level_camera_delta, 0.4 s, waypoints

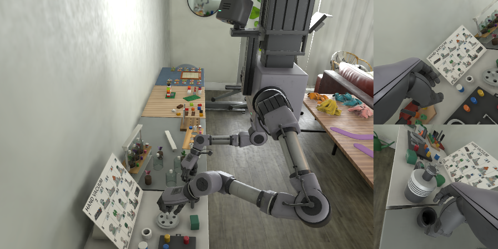R 33 1023 1299, 0 100 0, -65 0 -76, 62, tips 15 9 125, 24 85 125, 5 85 125, -11 40 66, -27 38 59. L -51 770 782, -16 99 5, 94 17 -29, 23, tips 15 -28 124, 22 -66 125, 5 -66 125, -11 -40 66, -27 -38 60. Base. Camera 1092, 1 46 89, 100 -1 0

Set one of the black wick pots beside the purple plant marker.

R499524501500486500499t500500500i500499500m500499500r500500500l500500500 L500500500500500500501t500500500i500501500m500500500r500500500l500500500 B500500500
